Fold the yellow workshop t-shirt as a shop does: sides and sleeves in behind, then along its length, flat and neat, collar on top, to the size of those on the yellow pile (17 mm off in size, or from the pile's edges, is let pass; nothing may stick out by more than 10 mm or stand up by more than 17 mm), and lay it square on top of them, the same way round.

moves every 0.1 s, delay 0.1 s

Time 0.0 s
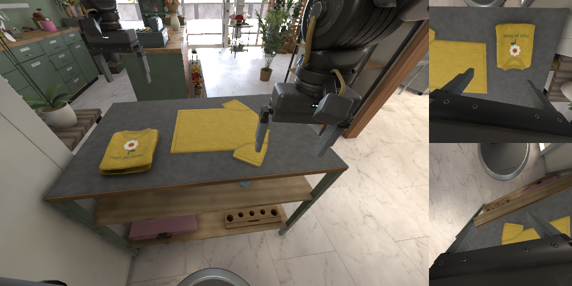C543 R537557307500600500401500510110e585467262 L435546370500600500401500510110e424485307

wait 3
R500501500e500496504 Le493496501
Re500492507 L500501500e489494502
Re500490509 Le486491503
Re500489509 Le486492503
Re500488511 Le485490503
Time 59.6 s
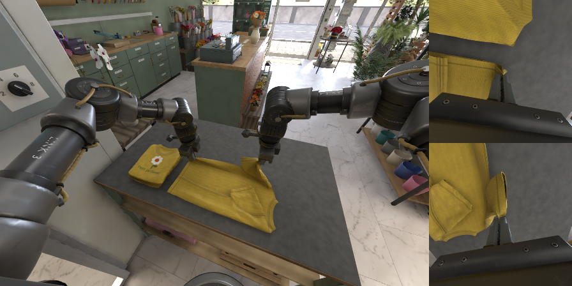C543 R550626355508599513528485595002e591532318 L474644379506599515539483591004e425547336

R489498476502508499500e490486499 L498499495503500499500
R489500475503508499500e489489500 L498499495503500499500
R489501475503508499500 L498500494503500499500
R490503475502509499500 L498499495503500498500
R490506476502508499500 L498500495503500498500
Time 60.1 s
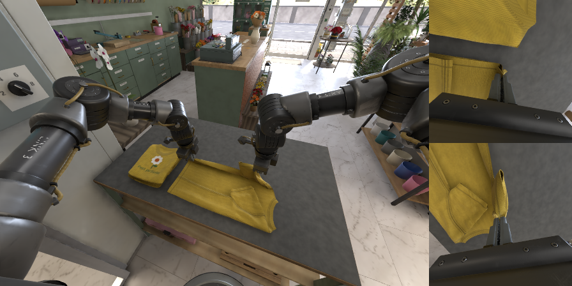C543 R545625343512598516540480589002e588527318 L473644377509598520538478590004e420546336

R490507478502508499500e481497503 L498501495503500499500
R491509479503508499500e476493502 L498501496503500499500
R491509479503508499500e477496503 L498501496503500499500
R492511480502507499500e479503504 L498502495503500498500
R493512482502507499500 L498502496
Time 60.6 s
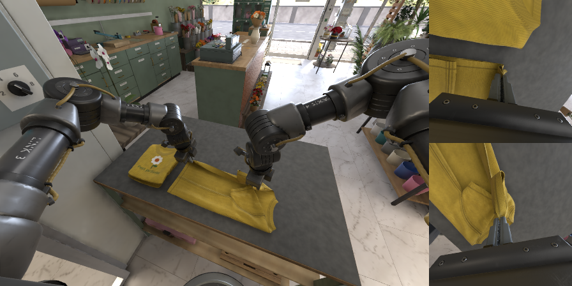C543 R540628332516597519552475582002e578526319 L472644374511596525538473588004e416546335

R494513485502507499500 L498503496502500499500
R494514486502507499500 L498502497503500499500
R494514487502506499500 L499502496503500499500
R495514488503506499500 L499502497503500499500
R495514489503506499500 L499502497502500499500
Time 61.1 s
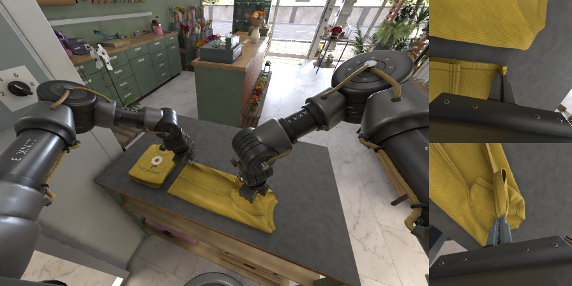C543 R537635325520596520560472575002e569531321 L471645373513595529537468587004e412548334

R496514491502506499500e481507502 L498503497502500499500
R497513492502505499500e479503500 L499503498502500499500
R497513494502505499500e480502500 L499503497502500499500
R498512495502505500500e485506500 L499502498
R498512496501505500500 L499502498502500499500
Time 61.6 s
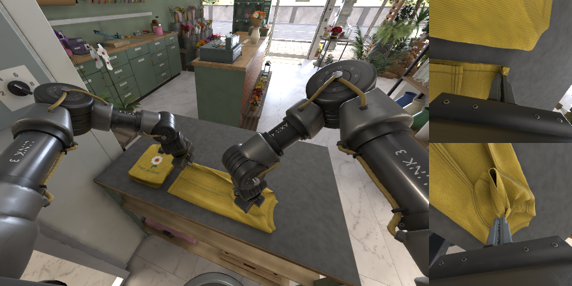C543 R535641320523595522566468568002e559535322 L470646371514593533537464586004e410549334

R499511496501504500500 L500503498
R500509497501503499500
R500506498501502499500 L500501500501500500500
hold
hold
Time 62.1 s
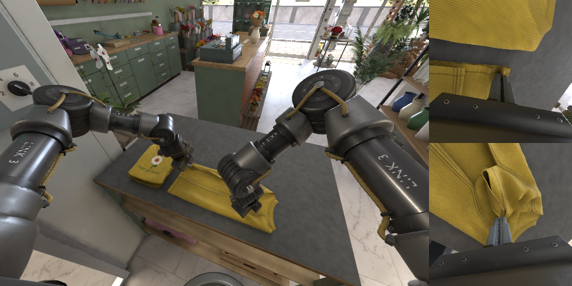C543 R534646319526594522570466563002e555539322 L470647371515593535536462585004e409550333

hold
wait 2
R499499499 L500499499
R498498497
R498497496 L499500498
R497497495
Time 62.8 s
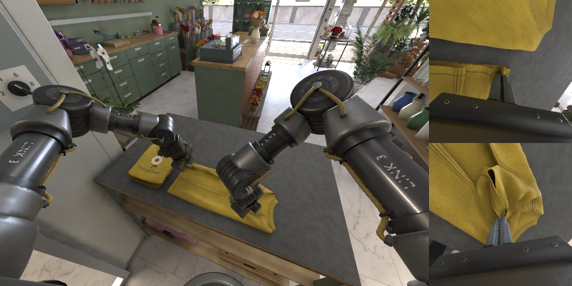C543 R534646318526594522570466563002e554539322 L470647370515593535536462585004e409550333

R497497494 L499500498
R497498494 L499500498
R497498494 L499500497
R497499494 L499500497
R497500494
